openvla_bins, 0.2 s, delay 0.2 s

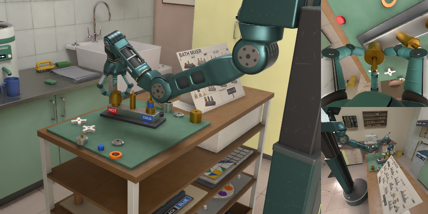R -184 -49 1441, -3 93 36, 13 36 -93, 49, tips 0 -35 138, 29 17 138, -27 15 136. Base. Camera 568, 4 -94 -35

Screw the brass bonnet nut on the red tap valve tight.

129 128 128 129 110 121 71 128 131 127 126 127 127 129 127 127 128 128 128
